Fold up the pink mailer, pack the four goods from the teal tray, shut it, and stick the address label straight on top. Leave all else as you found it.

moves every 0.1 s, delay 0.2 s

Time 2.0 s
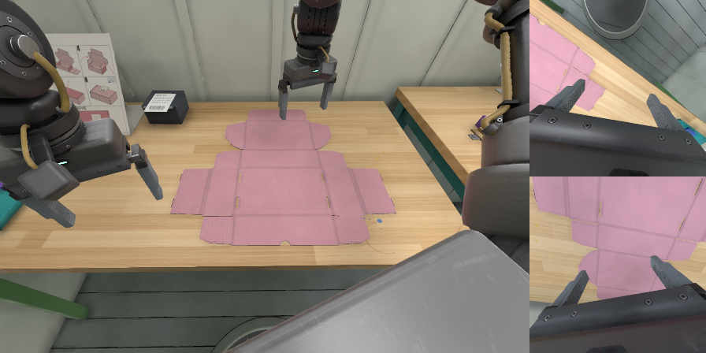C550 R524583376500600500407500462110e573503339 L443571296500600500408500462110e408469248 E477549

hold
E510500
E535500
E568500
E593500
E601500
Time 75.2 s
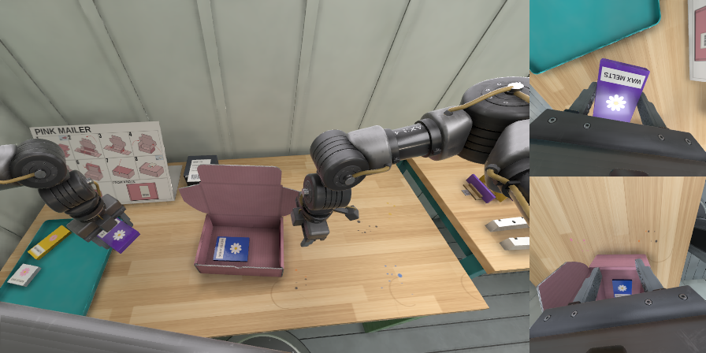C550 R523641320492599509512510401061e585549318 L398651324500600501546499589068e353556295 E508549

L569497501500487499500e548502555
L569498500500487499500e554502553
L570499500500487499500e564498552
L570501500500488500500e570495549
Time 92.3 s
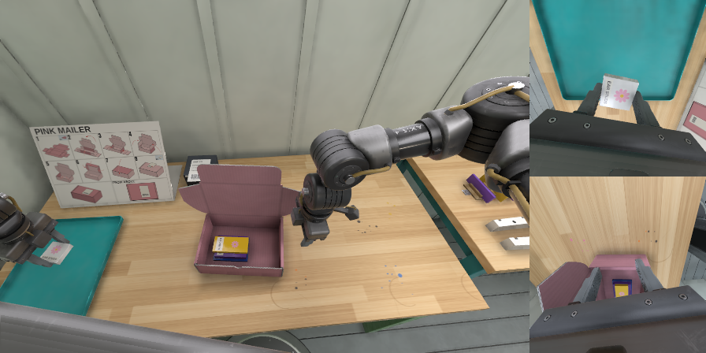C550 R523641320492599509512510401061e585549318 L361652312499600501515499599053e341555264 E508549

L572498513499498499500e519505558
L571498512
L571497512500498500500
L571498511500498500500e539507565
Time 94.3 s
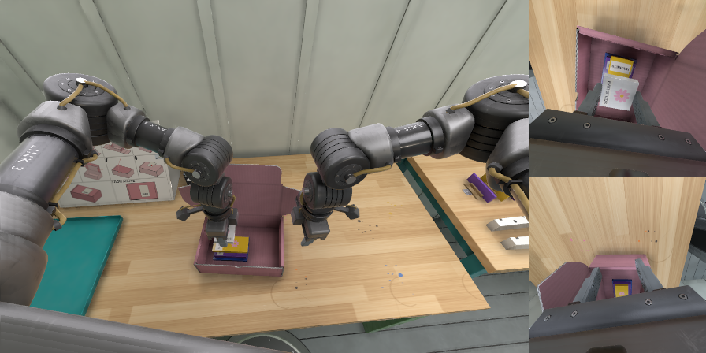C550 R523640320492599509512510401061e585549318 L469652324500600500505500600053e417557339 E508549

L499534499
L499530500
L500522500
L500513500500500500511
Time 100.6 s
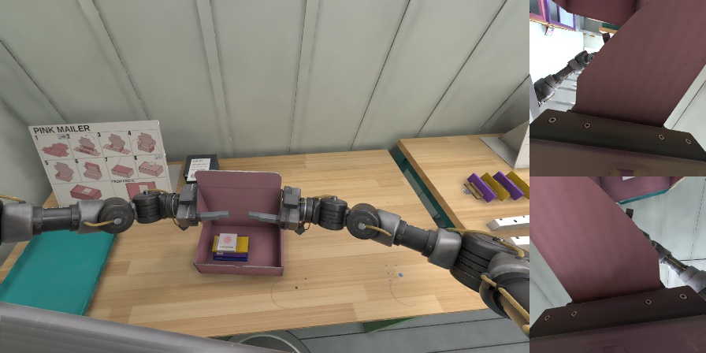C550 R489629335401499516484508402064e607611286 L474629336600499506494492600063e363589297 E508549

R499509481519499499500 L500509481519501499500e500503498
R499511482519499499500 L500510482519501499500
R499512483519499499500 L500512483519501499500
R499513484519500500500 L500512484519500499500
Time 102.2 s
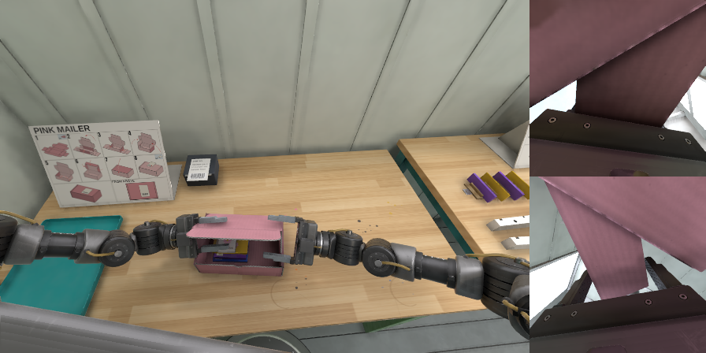C550 R501641317401497514487565426092e618612275 L473640320600493503493434575063e364595294 E508549

R523480502491506486500e529465496
R504466506486509478500
R493456508484511473500
R490453508484511472500
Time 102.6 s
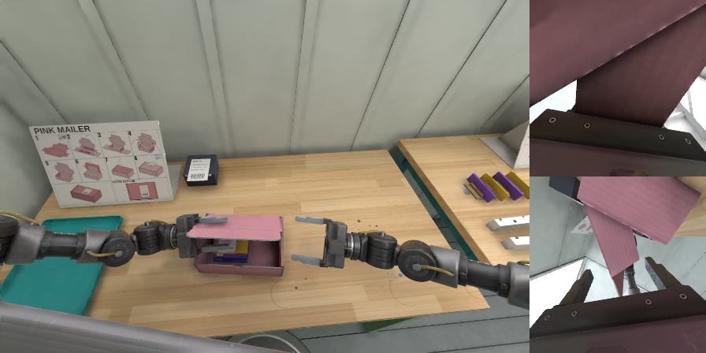C550 R518637316403514521491559420078e634596270 L473640320600493502493434575063e364596294 E508549

R490453508484511472500
R490458509485511474500
R483464509488510477500e450413567
R473473506490508481500
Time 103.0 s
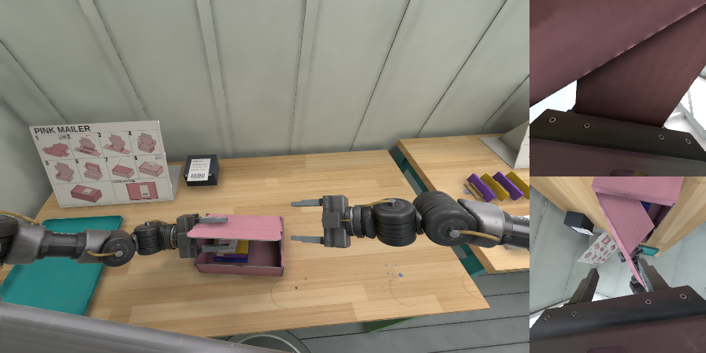C550 R515620319417550527497543410070e633578285 L473640320600493502493434575063e364596294 E508549

R461488502494505488500
R453500499
R458505498
R469505497
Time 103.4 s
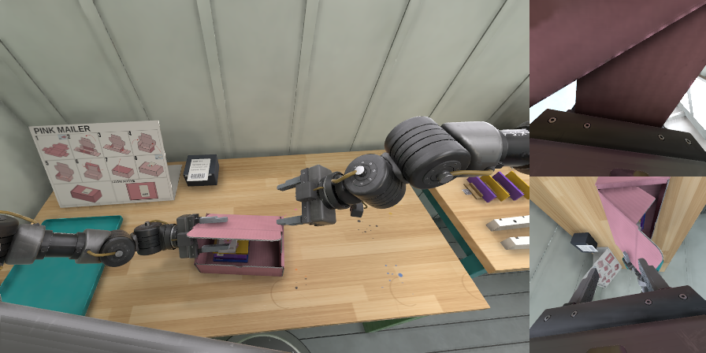C550 R505609321436572527495532405070e611549308 L473640320600493503493434575063e365596294 E508549

R483508492
R493512487
R499514486
R500516487
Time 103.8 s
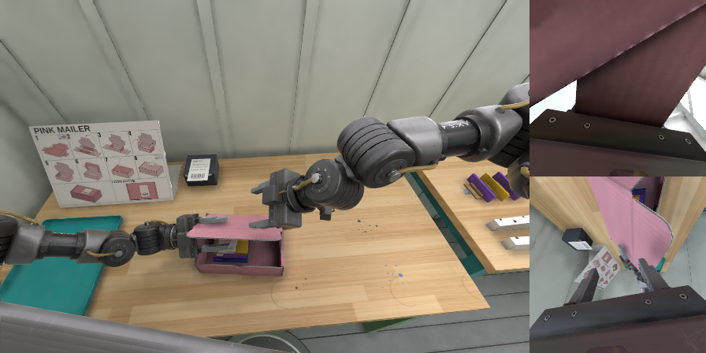C550 R491612319437573527495531405070e594551316 L473640320600493503493434575063e365595294 E508549

R500519490
R500522492e500520500
R501523496
R501523500500500499477
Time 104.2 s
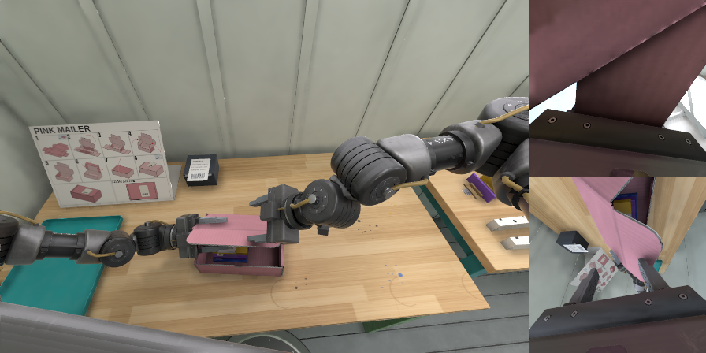C550 R490618315437573527495531405070e593557316 L473641320600492503493433574063e365596294 E508549

R501522499
R501519496501501499487
R500514495
R500509496
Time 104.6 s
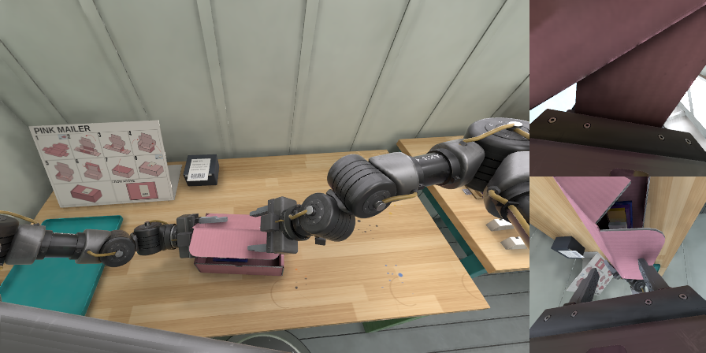C550 R490627312437573526496530405057e594567315 L473641320600493503493433574063e365596294 E508549

hold
hold
hold
hold
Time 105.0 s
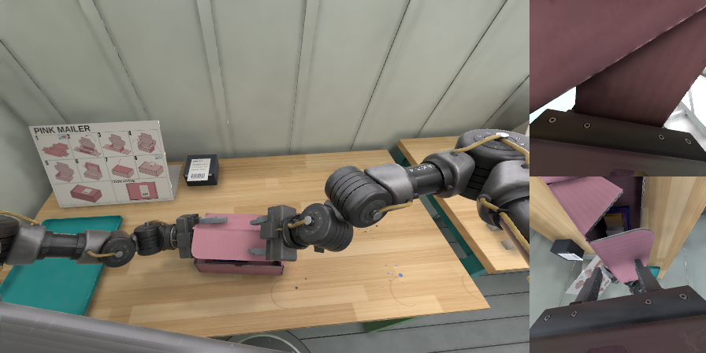C550 R490629311437573527495531405057e593569314 L473640320600492503493432573063e365596294 E508549

hold
L499500500498500501529
L495500500
L482501499498500502500
L468503499498499503500
L454504498498498504500
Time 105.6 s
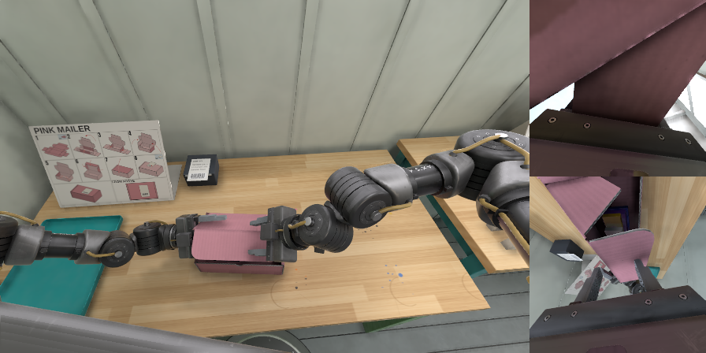C550 R490630311437573527495531405058e593569314 L472640320600492503493433574082e364595294 E508549

L448504498498498504500
L445504499497498504500
L449502505496499505500
L461495522493498510500e487470495
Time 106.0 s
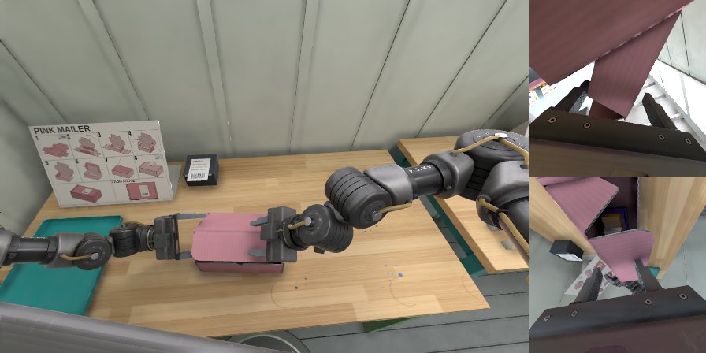C550 R490630311437573527495531405058e593569315 L452642319600498506495435576092e354586285 E508549

L477489539489497515460
L491491550486497518460
L499498553485497519460
L507504554486497519460
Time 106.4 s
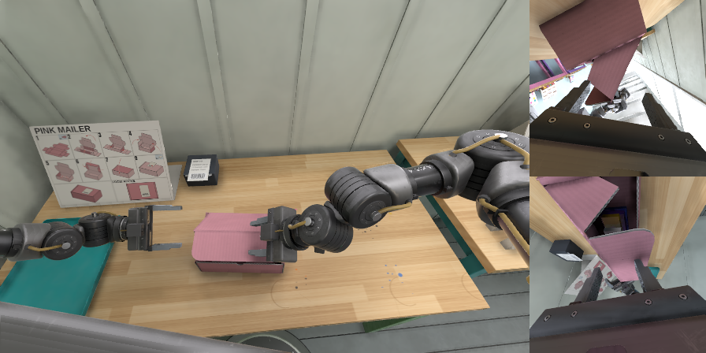C550 R490630311437573527495531405058e593569315 L438640330598515508502444583092e351575285 E508549

L514509552485497519460
L525514543484496521460
L536517533483496522460
L545519517484496522470e538493548
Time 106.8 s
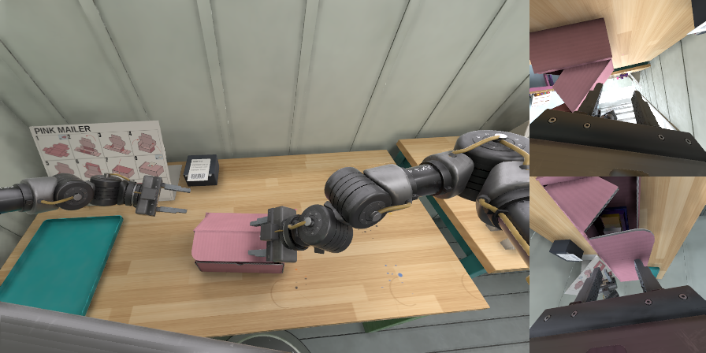C550 R490630311437573527495530405058e593569315 L442642352590542506510465593038e359572300 E508549

L549519504485497520500
L551519496486497519500
L550520495487497518500
L551519495487497518500
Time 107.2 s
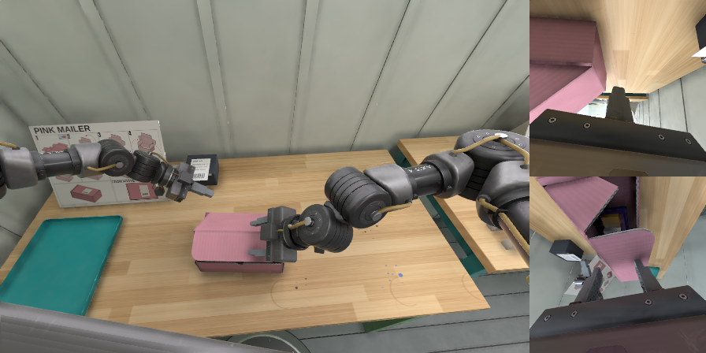C550 R490630311437573527495530405058e593569315 L461649357574567497512491599000e376570318 E508549

L550519494487497518500
L542515495489497515500e560499529
L530511497492498511500
L516506498495499506500
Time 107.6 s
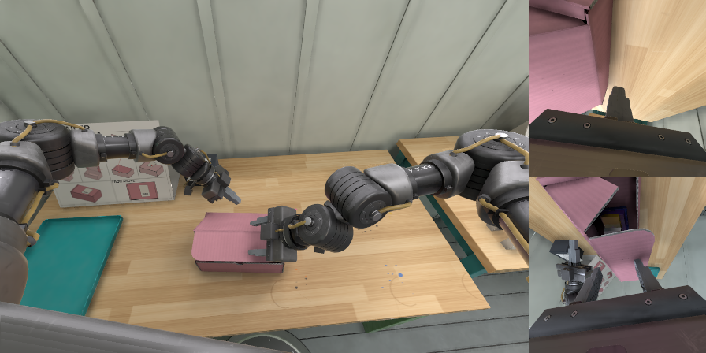C550 R490630311437573527495530405058e593569314 L479657355557581488508509599000e395572330 E508549

hold
hold
hold
hold
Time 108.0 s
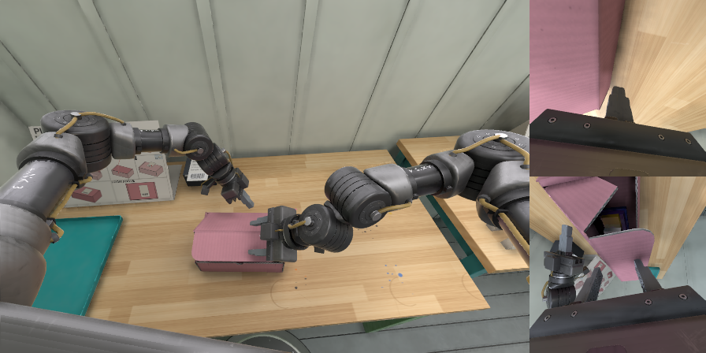C550 R490630311437573527495531405058e593569314 L487660354549585482504518598000e407571335 E508549

R500509508500498500504 L499504491501499500500
R501518516500497500500 L497508482501497500500
R502524516 L497507485
R501525513 L498504491
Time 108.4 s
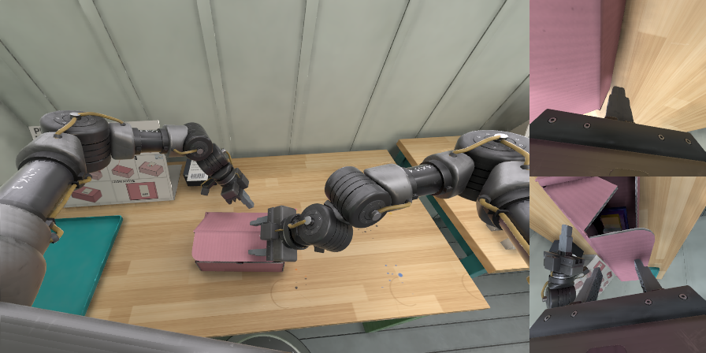C550 R490631312437573526496530405058e594570314 L487660353549586483504517598000e406572334 E508549

R501526510
R501525508e503521492
R500522505e502517494
R500520502502500500509e501515494
